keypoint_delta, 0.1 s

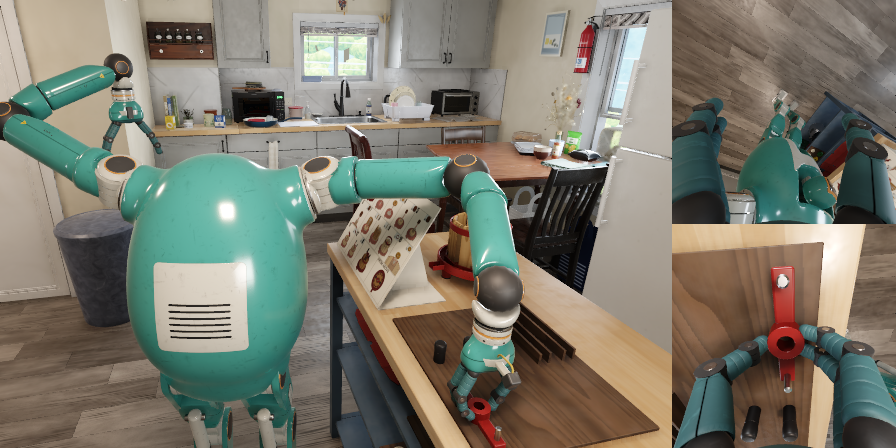R 257 571 596, 0 100 0, -98 1 -22, 30, tips 0 -24 145, 12 24 146, -12 23 146. L -591 267 1255, 0 100 0, 76 0 65, 126, tips 0 75 145, 12 -74 147, -12 -74 147. Base. Camera 605, 0 36 93, 100 -1 0

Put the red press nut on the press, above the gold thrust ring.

R501479502485501497515501504t500527488i500478492m500477491 L500500500
